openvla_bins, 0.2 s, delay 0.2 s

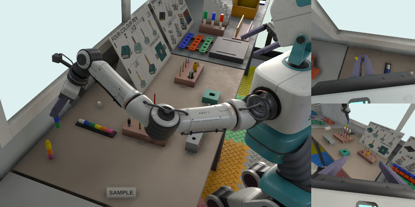R 445 -277 1611, -91 41 7, -25 -67 70, 128. L -347 29 1171, -56 64 52, 4 -61 79, 10. Base. Camera 930, 4 -79 -61

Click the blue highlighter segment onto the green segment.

128 128 128 128 128 128 255 120 140 120 128 128 128 0 128 128 128
